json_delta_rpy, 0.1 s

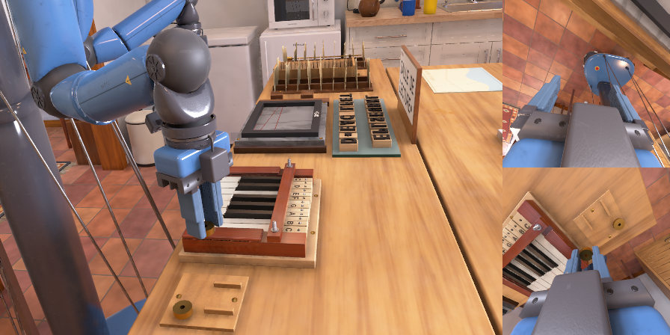R 264 -439 976, 0 -1 -100, -74 -68 1, 25. L 300 300 1010, 0 0 -100, 0 -100 0, 94. Base. Camera 267 -950 1294, 12 89 -43, 98 -17 -9

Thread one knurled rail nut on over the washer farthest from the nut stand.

{"right": {"position": {"x": 13.1, "y": 15.9, "z": 1.8}, "rotation": {"roll": 0.0, "pitch": 0.2, "yaw": 10.0}, "grip": 0.20}}
